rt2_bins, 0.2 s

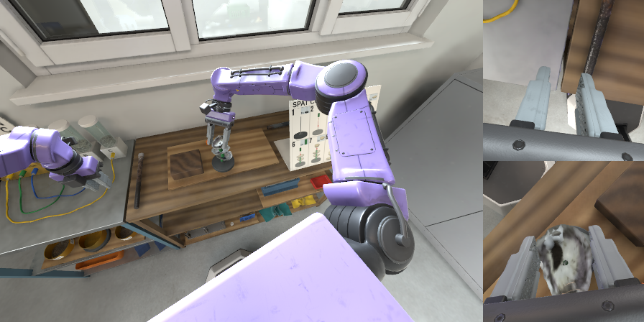R 524 -158 162, -33 38 -87, 75 66 0, 51. L 564 252 136, 5 0 -100, -22 -98 -1, 29. Camera 114 -36 621, 51 -29 -81, -48 -87 0

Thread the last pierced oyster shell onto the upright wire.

0 128 127 121 128 128 128 131 128 128 128 128 128 128 177
